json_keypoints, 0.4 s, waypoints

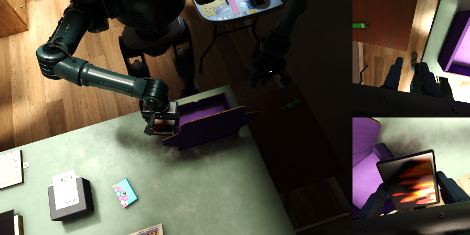R 499 -81 419, 0 0 -100, -35 -94 0, 87. L 472 278 446, 0 0 -100, -1 -100 0, 31. Base. Camera 854 -88 1259, -39 6 -92, 28 96 -6
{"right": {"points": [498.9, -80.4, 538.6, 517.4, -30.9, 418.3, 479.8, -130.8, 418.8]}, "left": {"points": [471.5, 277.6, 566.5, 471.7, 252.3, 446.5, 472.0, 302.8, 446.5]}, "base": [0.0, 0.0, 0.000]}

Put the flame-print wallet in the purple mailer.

{"right": {"points": [509.7, 15.2, 535.2, 513.5, 63.9, 415.2, 506.5, -33.6, 415.3]}, "left": {"points": [471.6, 277.6, 566.1, 471.7, 252.3, 446.2, 472.0, 302.8, 446.1]}}
